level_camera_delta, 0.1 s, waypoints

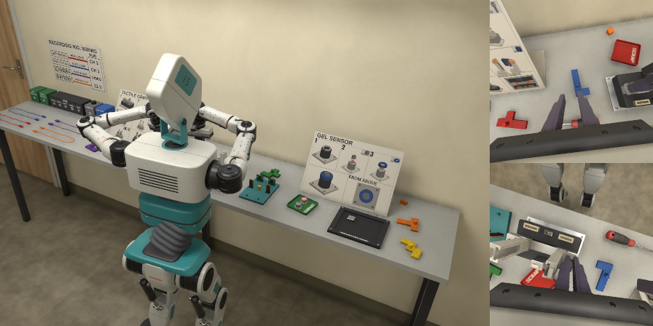R -197 1057 1825, 4 100 -2, -94 4 33, 7. L -356 1030 1900, 21 90 38, 88 0 -48, 30. Base. Camera 1178, 1 51 86, 100 -2 0

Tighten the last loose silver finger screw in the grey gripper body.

R501500500504603498493 L500499499501500499500
